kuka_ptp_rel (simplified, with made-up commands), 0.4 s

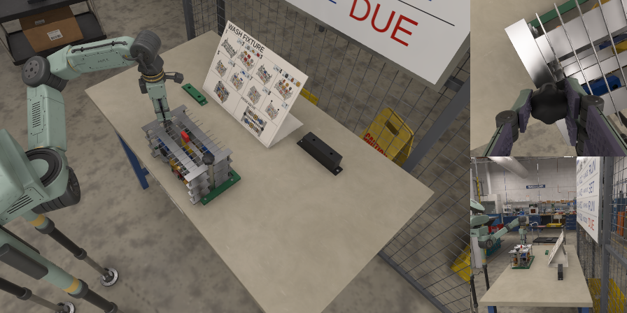R joints -69 107 64 111 -116 -107 156, 622 66 183, 0 0 -100, -44 -90 0, 33. Torso joints 612. Base. Camera 328 -658 958, 37 45 -81, 77 -64 0

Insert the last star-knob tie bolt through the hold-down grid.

PTP_REL {A1 0.09, A2 -0.01, A3 0.03, A4 -0.07, A5 0.03, A6 0.02, A7 -0.01}
GRIP(47.0)
